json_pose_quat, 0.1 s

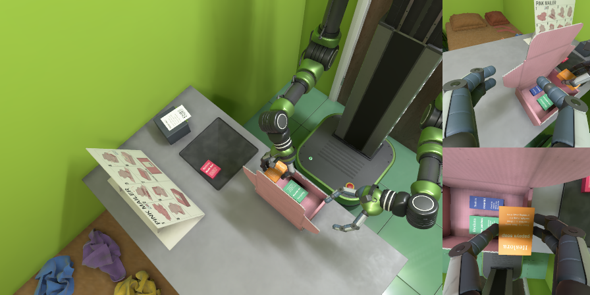R 569 -86 120, 33 -2 -94, 16 -98 7, 52, tips 0 -35 145, 12 35 147, -12 32 146. L 601 167 252, 73 -51 -47, -57 -82 0, 68, tips 0 44 145, 12 -42 147, -12 -42 147. Base. Camera 948 182 1304, -24 -37 -90, -68 72 -12
{"right": {"position": [0.569, -0.086, 0.120], "rotation": [0.023, 0.982, 0.088, 0.168], "gripper": 0.052, "thumb": [0.000, -0.035, 0.145], "index": [0.012, 0.035, 0.147], "middle": [-0.012, 0.032, 0.146]}, "left": {"position": [0.601, 0.167, 0.252], "rotation": [0.155, 0.818, -0.256, 0.492], "gripper": 0.068, "thumb": [0.000, 0.044, 0.145], "index": [0.012, -0.042, 0.147], "middle": [-0.012, -0.042, 0.147]}, "base": [0.000, 0.000, 0.000]}

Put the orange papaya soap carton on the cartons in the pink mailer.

{"right": {"position": [0.584, -0.020, 0.114], "rotation": [0.020, 0.981, 0.089, 0.169], "gripper": 0.037, "thumb": [0.000, -0.029, 0.144], "index": [0.012, 0.029, 0.146], "middle": [-0.012, 0.029, 0.145]}}
